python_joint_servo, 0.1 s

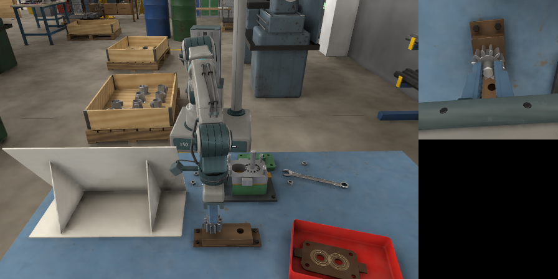R joints -6 47 7 66 -6 67 97, 690 110 89, 0 0 -100, -99 -11 0, 15. Torso joints 451. Base. Camera 1234 164 635, -86 -10 -51, -11 99 -1
arm.servo_j([-0.108, 0.819, 0.124, 1.154, -0.101, 1.177, 1.695])
arm.gripper.move(0.015)
torso.move(0.451)
base.move(0.000, 0.000, 0.000)

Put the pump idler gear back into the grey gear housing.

arm.servo_j([-0.098, 0.762, 0.153, 1.160, -0.115, 1.228, 1.712])
arm.gripper.move(0.000)
